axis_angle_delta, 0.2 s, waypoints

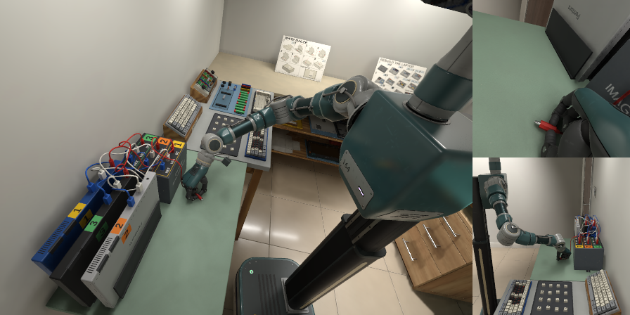R 455 -186 0, -18 19 -97, 75 67 -1, 0, tips 17 35 106, 19 56 107, 7 45 63, -10 43 56, -22 42 51. Base. Camera 440 329 716, -14 -72 -68, -99 4 16

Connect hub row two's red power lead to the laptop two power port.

position: -0.2 -0.1 1.0; rotation: -0.98 -0.18 -0.02 0.1; gripper: 0.0; thumb: 0.1 1.0 -0.5; index: 0.2 -1.0 -0.5; middle: 0.0 0.0 0.0; ring: 0.0 0.1 0.0; little: 0.1 -0.1 0.1
base: 0.0 0.0 0.0
